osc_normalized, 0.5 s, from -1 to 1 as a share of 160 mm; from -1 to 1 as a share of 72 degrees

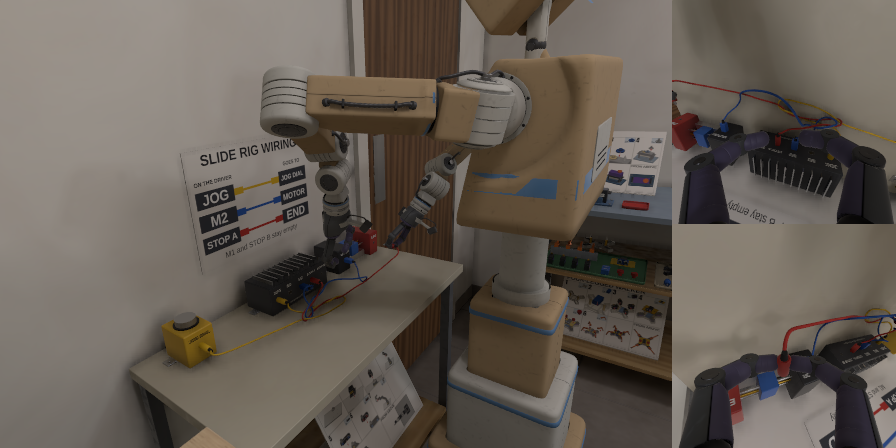R 407 -66 65, 42 45 -79, -19 89 40, 7, tips 0 -13 129, 0 11 130. L 371 220 149, 18 -24 -95, -12 96 -27, 30, tips 0 23 130, 0 -23 130. Base. Camera -212 934 550, 60 -73 -32, -78 -62 -6

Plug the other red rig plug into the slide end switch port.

[0.174, -0.334, -0.106, -0.236, -0.026, -0.114, 1.00, 0.000, 0.000, 0.000, 0.000, 0.000, 0.000, -0.079, 0.480, 0.070, 0.176, -0.022, -0.080, 0.52, 0.000, 0.000, 0.000, 0.000, 0.000, 0.000, 0.000, 0.000, 0.000]
